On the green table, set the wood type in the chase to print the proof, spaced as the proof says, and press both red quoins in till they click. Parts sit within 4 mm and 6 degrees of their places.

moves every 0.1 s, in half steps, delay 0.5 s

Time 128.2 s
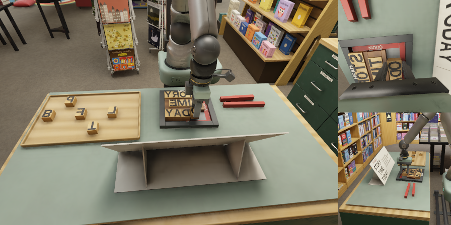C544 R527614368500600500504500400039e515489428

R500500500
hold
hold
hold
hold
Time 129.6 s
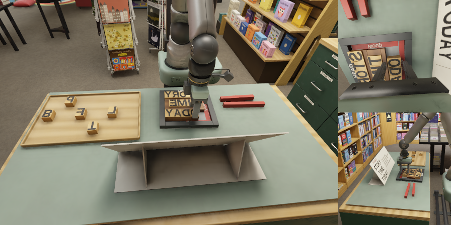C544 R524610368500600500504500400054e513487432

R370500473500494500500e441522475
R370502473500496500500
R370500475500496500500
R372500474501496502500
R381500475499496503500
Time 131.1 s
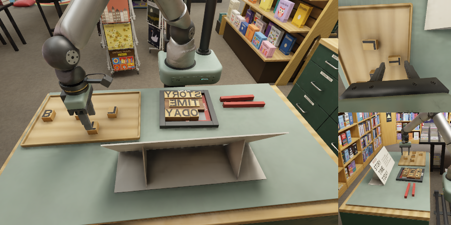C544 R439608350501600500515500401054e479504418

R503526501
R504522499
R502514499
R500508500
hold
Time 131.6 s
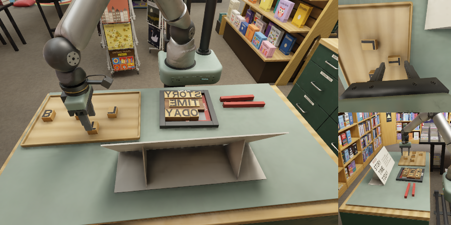C544 R440610351500600500515500401054e478505418

hold
R500500500500500500476
hold
hold
hold
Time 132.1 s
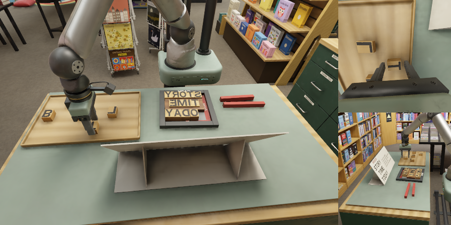C544 R440615350500600500515500401054e477506416

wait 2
R500486500
R503472501
R521458505500494500500
R546452508500482500500
R572462513500456500500
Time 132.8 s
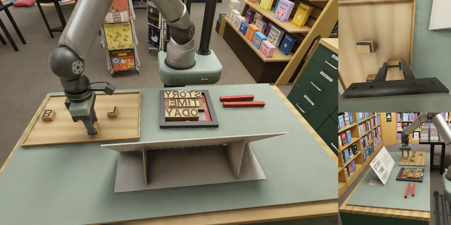C544 R440615350500600500515500401039e477506416

R588482518500432500500
R593494518500416500500
R595498519502406499500
R595500519502404499500e517480528
R597502518500404500500
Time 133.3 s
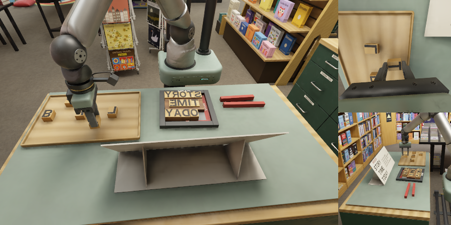C544 R447605352500600500526500403039e483499422

R595500519500404500500
R597500518502404499500
R594500517501404497500
R594500517499404498500
R595500519500406500500e512492510
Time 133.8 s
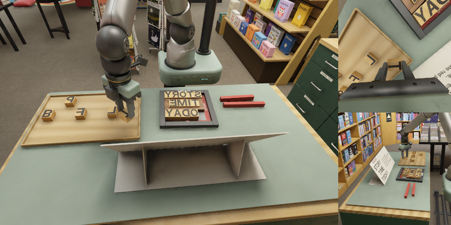C544 R474604357500600500590500456039e490493430

R598500520500406500500e508496505
R595500519502404499500
R595500519502404499500
R590502517500412500500
R580504514499422498500
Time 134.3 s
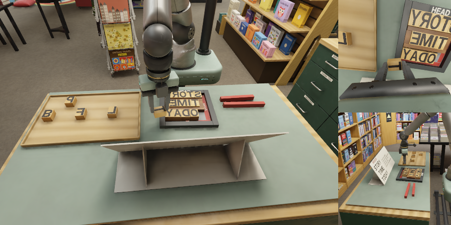C544 R501604362500600500589500546039e496489434

R560512511501442497500
R534518506500466500500
R516514502500484500500
R505508502
hold
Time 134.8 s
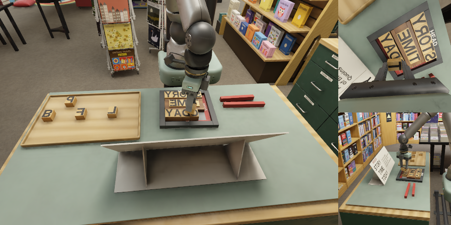C544 R527604367499600500520500598039e498490432

hold
hold
R499512498
R499524498
R500528500
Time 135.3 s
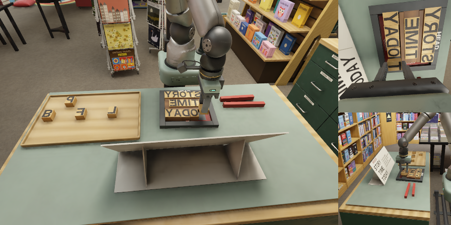C544 R534607369500600500496500600039e498491428

R501526502
R500518500
R499510498
R496504500
R494502500500500500510
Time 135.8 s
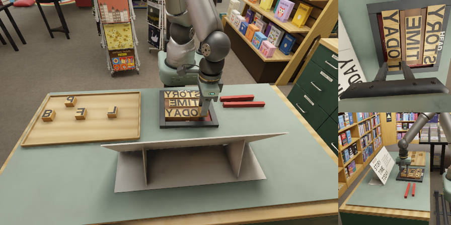C544 R534612369500600500497500600039e497493425

R496500500500500500506
hold
hold
hold
hold
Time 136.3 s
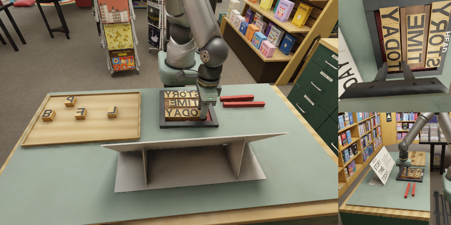C544 R533614369500600500496500600047e497494424

R500486500
R508470503500500500485
R535462514e514484525
R564462522e526484522
R589476530500498500500e538488509
R602490536e543494494
R607498538e543500483
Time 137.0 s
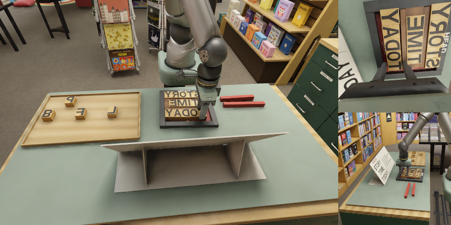C544 R533612368500600500497500600045e497492426

R607500538e543504479
R600502537e543508477
R589506532500498500500e539510474
R565516524
R539524513
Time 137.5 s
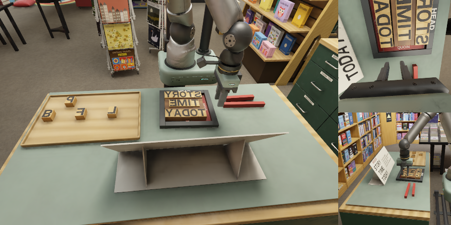C544 R554606376500600500496500600030e507490427

R517518506
hold
hold
R500502500
hold
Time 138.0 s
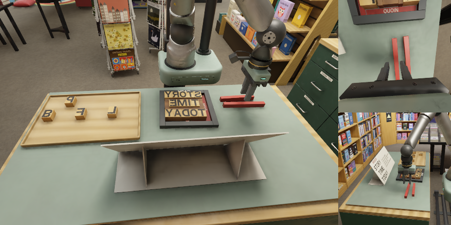C544 R578608385499600500495500600030e518493420

hold
hold
R498512501
R496526500
R497528499
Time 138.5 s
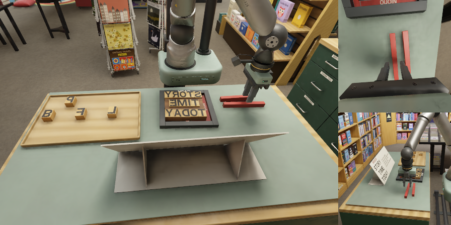C544 R579610385500600500495500600030e518493419

R500522500
R500516500
R498510501
hold
R500500500
R500500500500502500478
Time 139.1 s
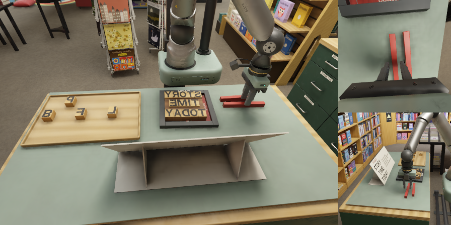C544 R579615385500600500495500600030e519495416

R500500500
hold
hold
hold
hold
